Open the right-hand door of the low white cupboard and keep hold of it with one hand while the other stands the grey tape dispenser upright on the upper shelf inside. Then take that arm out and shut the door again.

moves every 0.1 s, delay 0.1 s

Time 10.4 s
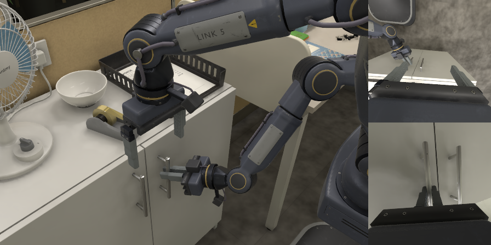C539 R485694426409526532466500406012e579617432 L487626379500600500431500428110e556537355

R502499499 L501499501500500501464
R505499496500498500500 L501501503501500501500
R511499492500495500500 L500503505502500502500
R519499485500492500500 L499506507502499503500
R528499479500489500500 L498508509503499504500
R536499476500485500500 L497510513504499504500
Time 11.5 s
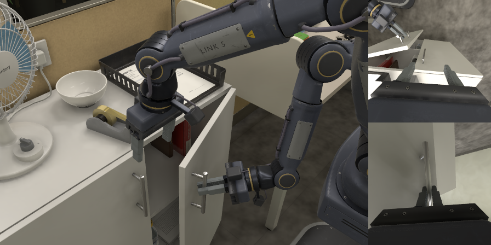C539 R512694410404526494506500400012e579604433 L483635389487599510433499425074e554538356

R551499485500480500500 L493512518506499506500
R551499488500480500500 L493511518506498506500
R551499492500481500500 L494510516505498506500
R552499494500481500500 L495508515504499506500
R551499497500481500500 L495505512503499505500
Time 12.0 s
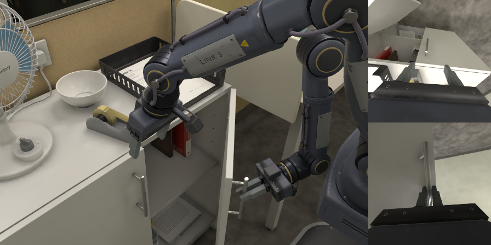C539 R539694405411526462539500408012e580602435 L479641398476595519436499424074e551540359

R549499499500482500500 L497505511503499504500
R538499500500486500500 L498504508502499503500
R527499500500490500500 L499502505502500502500
R515499498500494500500 L499500502
R506499497
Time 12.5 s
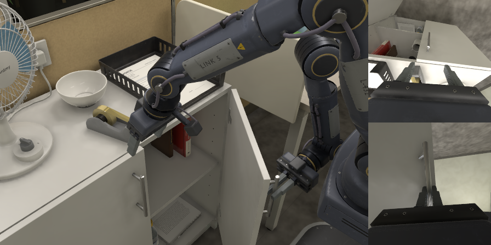C539 R559694406423526442560500420012e579605437 L477644403471593522436499423074e549541360

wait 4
L503498500
hold
hold
hold
L497498508502499503500
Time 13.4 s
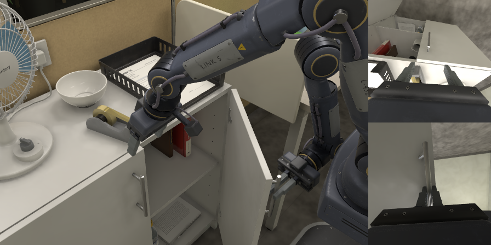C539 R559694406423526442560500420012e579605438 L477644403471593523436499423074e549541360

L491498517504497505500
L486500528507496508500
L482502536509495510500
L481503541510494512500
L481505542509493512500
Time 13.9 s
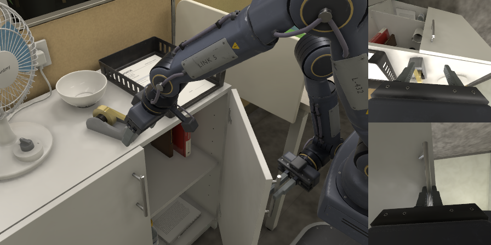C539 R559694406423526442560500420012e579605437 L471644413460587529441500420074e546542365

L483507541508492512500
L485508538507492512500
L490506529506494510500
L493504520504496507500
L497501508502498504500
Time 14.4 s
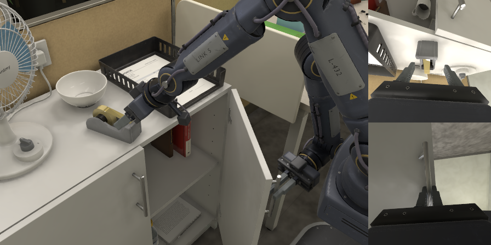C539 R559694406423526442561500420012e579605437 L463648433441573533451500413074e544547388

hold
hold
hold
L495503503500498500500
L488508507
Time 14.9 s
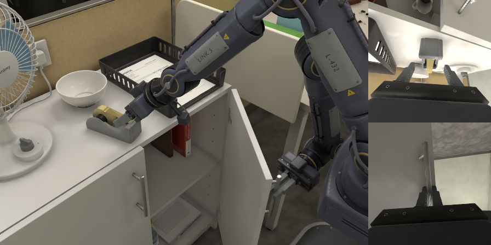C539 R559694406423526442561500420012e579605437 L462649435438570534453500412074e544548392

L483517509500498500500
L483522508
L486520507
L490514506
L492510504
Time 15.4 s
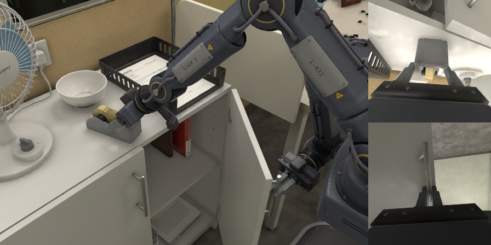C539 R559694406423526442561500420012e579605437 L453658440437571532455500411074e538557398

L494508504
hold
L500500501
hold
L501498500500500500471
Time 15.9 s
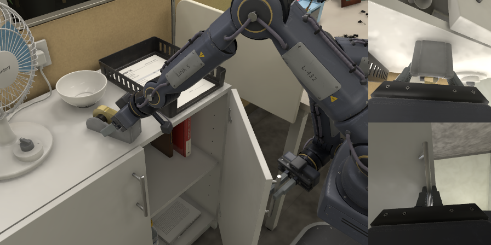C539 R559694406423526442561500420012e579605437 L450661441437571532455500411074e535561400

hold
hold
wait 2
L502499500
L502494500500500500490
L503484499500500500490
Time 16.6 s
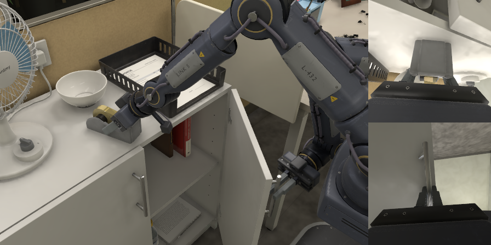C539 R559694406423526442561500420012e579605437 L450661441437571532455500411058e535561400

L504475499
L505473498
L505478498
hold
L502495500
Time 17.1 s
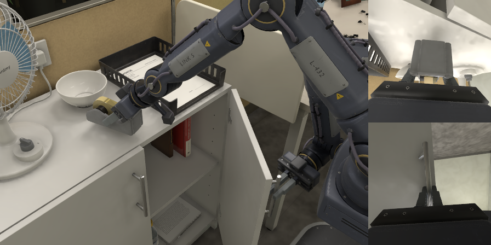C539 R559694406423526442561500420012e579605437 L452653440437571532455500411058e539555397

hold
hold
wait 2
L513495496500502501500
L526493492500505501500
L539492487500508501500
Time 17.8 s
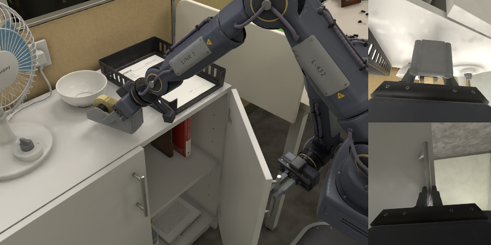C539 R559694406423526442561500420012e579604437 L453652440437571532454500411058e540554396

L547493484500509500500
L553495482500510500500
L554497481500510500500
L554502479500509500500
L552507479500508500500
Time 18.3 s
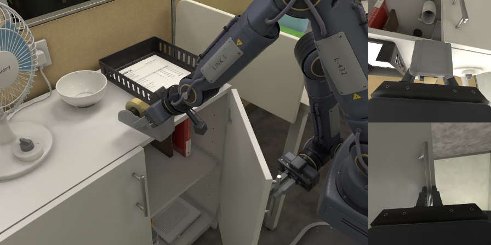C539 R559694406423526441561500421012e579605437 L477650432443571542441500419058e547543382

L549515479500507500500
L545523480500506500500
L537534485500505500500
L529543491500504500500
L517549501500503500500
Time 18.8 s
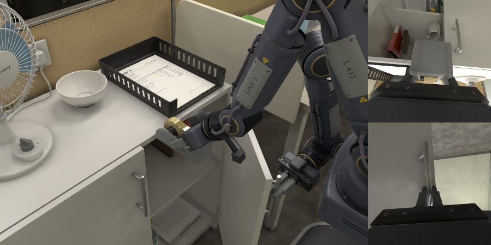C539 R559694406423526441561500421012e579605437 L500660422448570549432500427058e546543379

L507550510500503500500
L497547518500503500500
L492545523500503500500
L488543528500503500500e485546533
L487539531500503501500e490543529
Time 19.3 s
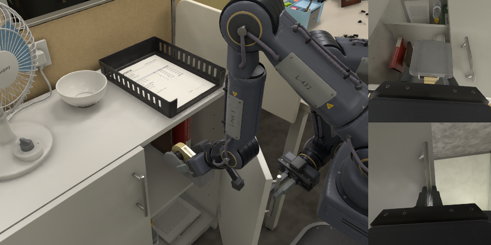C539 R559694406423527442561500420012e579604437 L502687428452571551427500431058e529567397

L485537534500503501500e492541524
L484535535500503500500e494539520
L484533537500503500500
L484532539500503500500
L484530540501502501500
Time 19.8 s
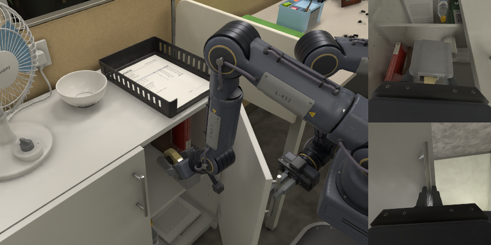C539 R559694406423527442561500420012e579604437 L494708446454571554424500435058e525588410

L483529541501502501500
L484528541500502501500
L484528541
L486531540
R501499496499499501500 L487533537501498500500
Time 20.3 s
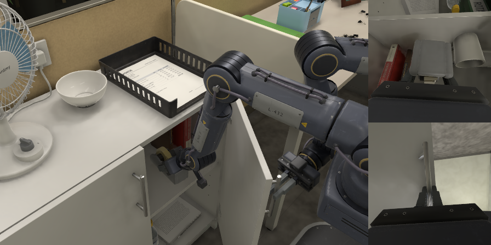C539 R559694406423527442561500420012e579604437 L485726467456571555421500438058e526609418

L490534528501497500500
L494533519500496501500
L497525509500497501500
L499516505
L498509501
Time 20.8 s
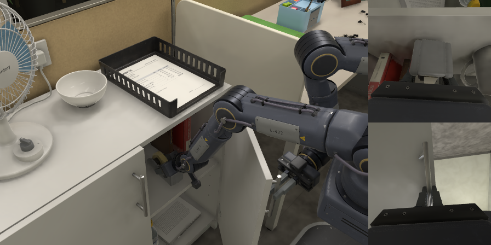C539 R559694406423527441561500421012e579604437 L481745480454571553424500435058e533634421

L500507501
L500504500
hold
hold
L500501500500500500516
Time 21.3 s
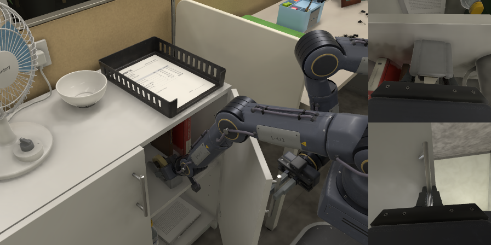C539 R559694406423527441561500421012e579604437 L481749480454571553425500434058e534639420

hold
hold
hold
L501498498
L503489496
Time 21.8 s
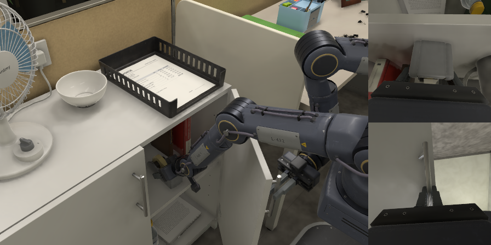C539 R559694406423527441561500421012e579604437 L481750480454571553425500434074e534640420

L506478493
L510467489
L513459484500499499500
L515456480500499498500
L516455478500499498500
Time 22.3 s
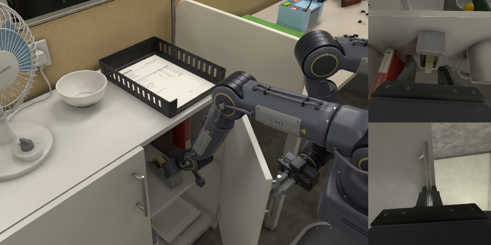C539 R559694406423526441561500421012e579605437 L485735475454571553425501434074e531623423

L517456477500500498500
L517456475500499498500e499450493
L517458474500499498500e502453492
L517457473499499498500e503453488
L516459473499499498500e503456485
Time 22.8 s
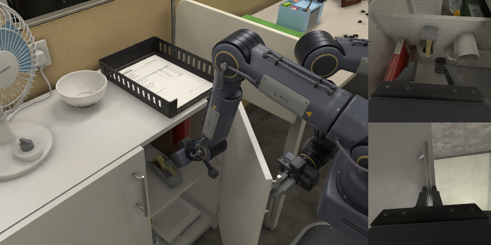C539 R559694406423526441561500421012e579605437 L493713462455573552426503433074e530596420

L515458472499498498500e505455482
L514456473
L513456475499499499500
L511455477498500500500
L509455479498500500536
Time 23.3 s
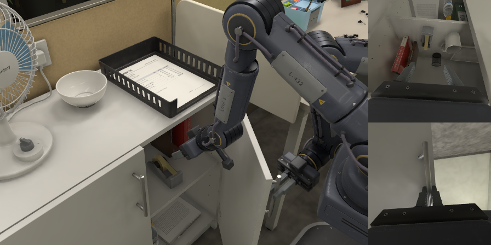C539 R559694406423526441561500421012e579605437 L501691448456575550428504431074e533571410

L508452481498500500500
L506451483498501500500
L504451487497502500500
L503455490498502500500
L502463494498502500500
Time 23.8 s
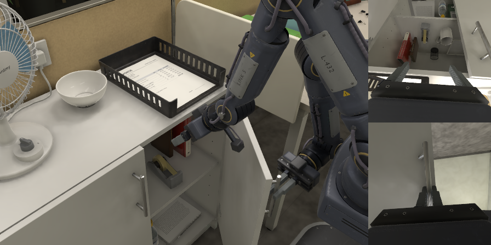C539 R559694406423526441561500421012e579605438 L504666440457577548427501432109e544549393

L501473496
L500486498499501500500
L501495499
hold
hold
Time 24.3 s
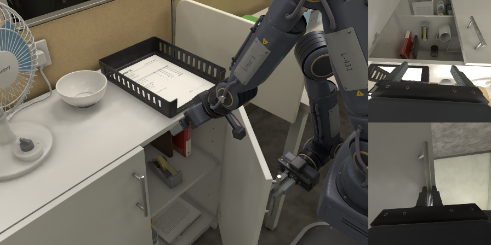C539 R559694406423526441561500421012e579605438 L504657438458578547425500434110e551541384

R490499495500504500500e500496496
R477499494500508500500e501496494
R461499493500513500500
R451499495500517500500
R447499498500519500500
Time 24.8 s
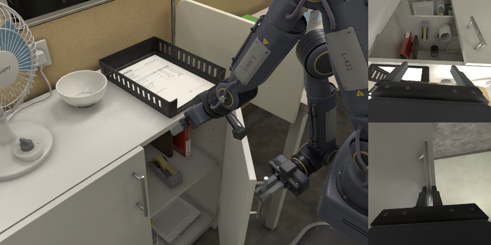C539 R547694405416526453549500413012e579603436 L504657438458578547425500434110e551541384

R446499502500520500500
R446499506500520501500
R446499509500520501500
R446499513500521501500
R449499516500520500500
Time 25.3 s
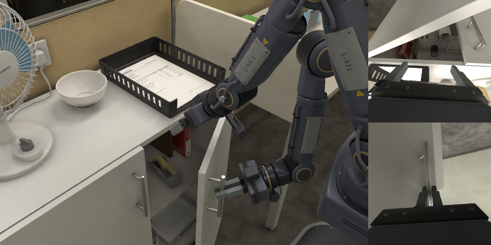C539 R519694408405526485515500401012e580602435 L504657438458578547425500434110e551541384

R451499520500520500500
R452499523500520500500
R455499526500520501500
R461499525500517501500
R472499520500513500500
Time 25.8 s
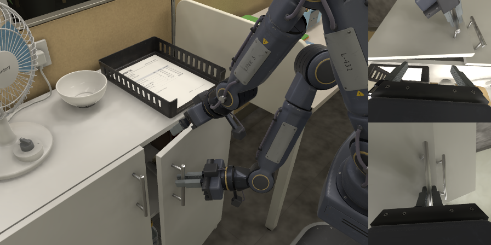C539 R493694420405526520480500402012e579609432 L504657438458578547425500434110e551541384

R482499514500509500500
R489499509500506500500
R492499507500505501500
R496499504
R499499501
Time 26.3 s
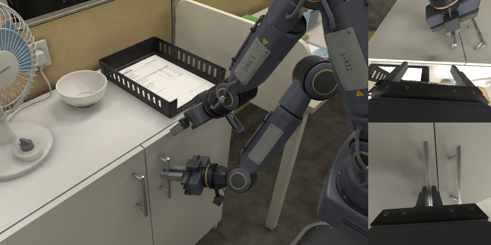C539 R485694426409526533466500406012e579616432 L504657438458577547425500434110e551541384

hold
hold
R499499501500500500528
hold
hold
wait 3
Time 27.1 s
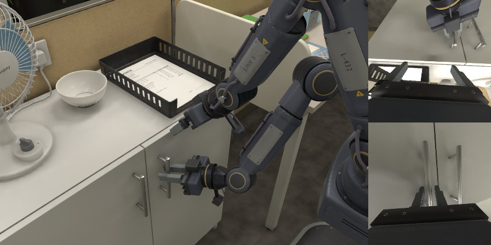C539 R484694427409526533466500406033e579617431 L504657438458578547425500434110e551541384

hold
hold
R506497499
R513493496
R523488492500501500540
R532484488500501500540
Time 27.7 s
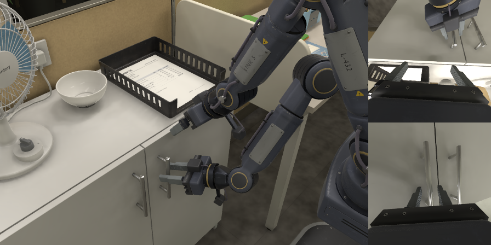C539 R486693426409526533466500406040e579614432 L504657438458578547425500434110e551541384

R537482486500500500540
R539481486500500501540
R534483488500500501540
R525487491500500500540
R515492494500500500538
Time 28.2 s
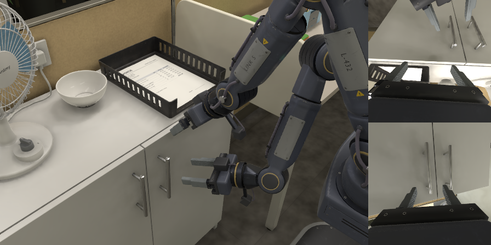C539 R504685420409526533466500406072e580600430 L504657438458577547425500434110e551541384

R507496498
hold
hold
hold
hold
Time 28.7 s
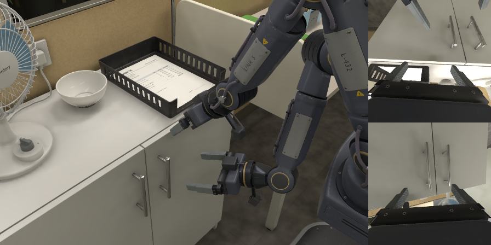C539 R507683418409526533466500406110e581598429 L504657438458578547425500434110e551541384

hold
hold
hold
hold
hold
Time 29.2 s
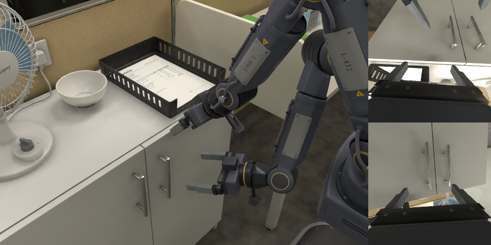C539 R507683418409526533466500406110e581598429 L504657438458577547425500434110e551541384

hold
hold
hold
hold
hold
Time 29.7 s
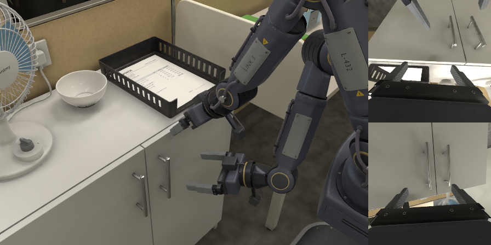C539 R507683418409526533466500406110e581598429 L504657438458577547425500434110e551541384

done
